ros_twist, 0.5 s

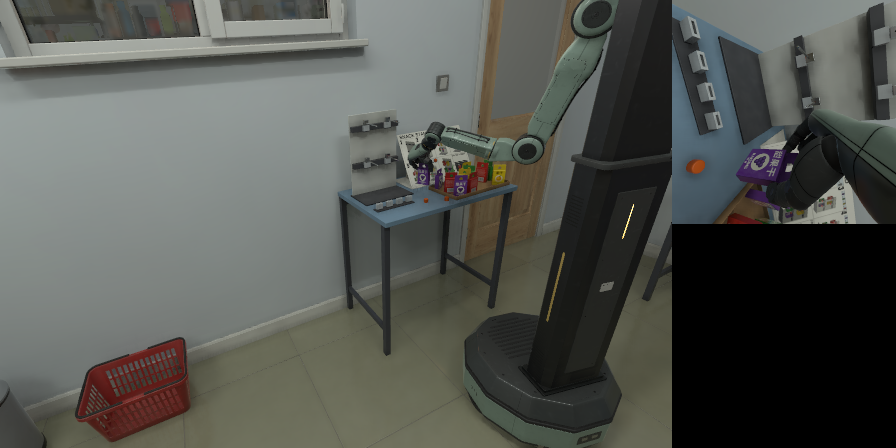R 566 286 153, 33 -51 -80, 83 56 -2, 33, tips 20 20 149, 20 92 150, 8 53 77, -13 50 69. Base. Camera -875 985 622, 89 -16 -43, -21 -98 -8

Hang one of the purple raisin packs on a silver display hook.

twist: {linear: {x: -0.012, y: 0.078, z: 0.028}, angular: {x: 0.00, y: 0.01, z: 1.16}}
gripper: {position: 0.018}
thumb: {thumb_x: 0.000, thumb_y: 0.000, thumb_z: 0.000}
index: {index_x: 0.000, index_y: 0.000, index_z: 0.000}
middle: {middle_x: 0.000, middle_y: 0.000, middle_z: 0.000}
ring: {ring_x: 0.000, ring_y: 0.002, ring_z: -0.002}
cmd_vel: {linear: {x: 0.000, y: 0.000}, angular: {z: 0.000}}
